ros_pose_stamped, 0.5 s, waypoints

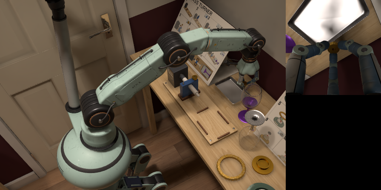R 631 -77 62, 1 0 -100, 94 35 0, 20, tips 0 -18 147, 16 10 147, -15 8 147. Base. Camera -72 -762 1101, 19 63 -75, 90 -42 -13
pose: {position: {x: 0.6315, y: -0.0770, z: 0.0615}, orientation: {x: 0.572, y: 0.820, z: 0.000, w: 0.004}}
gripper: {position: 0.0196}
thumb: {thumb_x: 0.0000, thumb_y: -0.0178, thumb_z: 0.1466}
index: {index_x: 0.0159, index_y: 0.0096, index_z: 0.1468}
middle: {middle_x: -0.0147, middle_y: 0.0085, middle_z: 0.1465}
base: {forward: 0.0000, left: 0.0000, turn_left: 0.000}

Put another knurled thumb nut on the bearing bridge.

pose: {position: {x: 0.5101, y: -0.0581, z: 0.1179}, orientation: {x: 0.233, y: 0.970, z: -0.026, w: -0.058}}
gripper: {position: 0.0051}
thumb: {thumb_x: 0.0000, thumb_y: -0.0078, thumb_z: 0.1426}
index: {index_x: 0.0045, index_y: 0.0021, index_z: 0.1413}
middle: {middle_x: -0.0041, middle_y: 0.0024, middle_z: 0.1410}
base: {forward: -0.0007, left: 0.0003, turn_left: 0.000}
